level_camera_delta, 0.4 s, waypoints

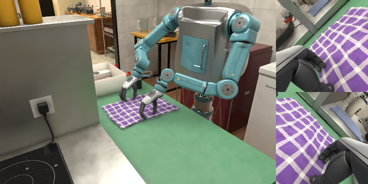R -68 585 1121, 0 100 1, -86 1 -51, 44, tips 15 17 125, 21 76 126, 4 76 125. L 38 585 940, 0 100 1, 86 0 52, 44, tips 15 -17 124, 21 -76 125, 4 -76 125. Base. Camera 601, -1 44 90, 100 3 0

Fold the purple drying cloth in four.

R500504500500500500501t500500500i499500500m500500500 L500503500500500500501t500500500i500500500m500500500
